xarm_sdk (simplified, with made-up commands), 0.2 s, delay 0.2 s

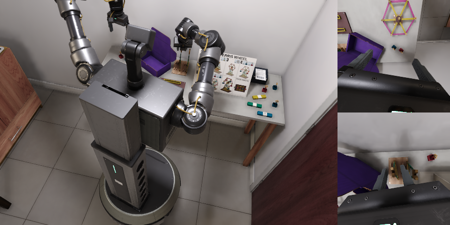R 677 76 157, 42 21 -88, 45 -89 0, 36. L 488 404 270, 0 0 -100, 0 100 0, 110. Base. Camera -501 -404 1174, 54 25 -80, 47 -88 5
right.set_servo_cartesian([676.9, 75.6, 156.5, -180.0, -27.9, 26.7])
right.set_gripper_position(278)
left.set_servo_cartesian([487.8, 403.8, 270.2, -179.9, 0.0, -180.0])
left.set_gripper_position(850)
base.move(0.0, 0.0, 0.0)

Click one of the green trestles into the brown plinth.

right.set_servo_cartesian([677.2, 75.7, 155.9, -180.0, -28.0, 26.7])
right.set_gripper_position(14)
left.set_servo_cartesian([487.4, 403.8, 270.4, -180.0, 0.0, -180.0])
